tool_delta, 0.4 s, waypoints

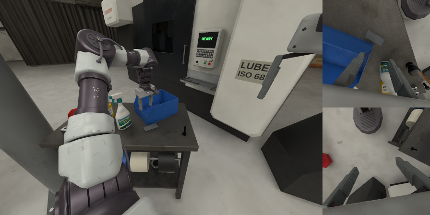R 275 102 189, 0 100 0, -62 0 78, 104. L -99 355 593, -5 100 6, -73 1 -68, 64. Camera 540, 0 52 85, 100 0 0

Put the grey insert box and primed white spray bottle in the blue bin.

R500499500500500500500 L535554516499512435500
